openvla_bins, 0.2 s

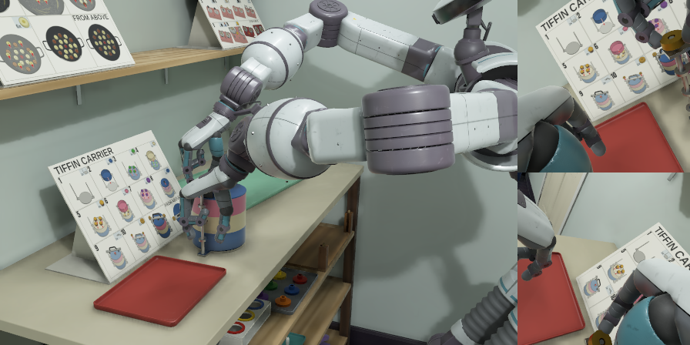R -142 20 1405, -1 96 29, -92 11 -39, 10, tips 22 37 153, 24 80 155, 9 56 78. L -120 134 1260, -2 96 29, 97 8 -22, 28, tips 21 -25 153, 22 -91 155, 9 -54 93. Base. Camera 635, 1 -96 -29

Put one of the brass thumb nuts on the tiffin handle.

127 128 127 127 186 146 0 128 128 128 128 128 128 128 128 128 128 128 128 128 128 128 59 128 128 128 128 128 128 128 128 128 128 128 128
